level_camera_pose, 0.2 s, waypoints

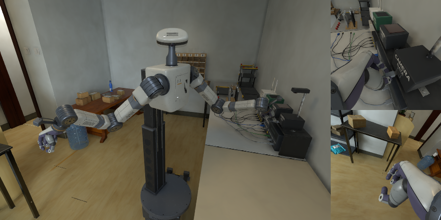R -561 477 638, -16 94 -29, -88 0 47, 11, tips 17 28 106, 17 66 108, 7 43 74, -10 40 66, -21 39 59. L 766 521 1048, 59 79 -18, -30 1 -95, 3, tips 15 -34 124, 16 -59 125, 6 -45 63, -10 -43 56, -22 -41 51. Base. Camera 719, 0 39 92, 100 1 0
R360619409484594471412500547011t500500500i500500500m500500500r500500500l500500500 L692630512559579482470501405003t500500500i500500500m500500500r500500500l500500500 B500500500

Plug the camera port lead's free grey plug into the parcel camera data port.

R360619409484594471412500547012m500500499 L693631511558579482471500404000t504471487i506529486m500500501l501501501 B500501500
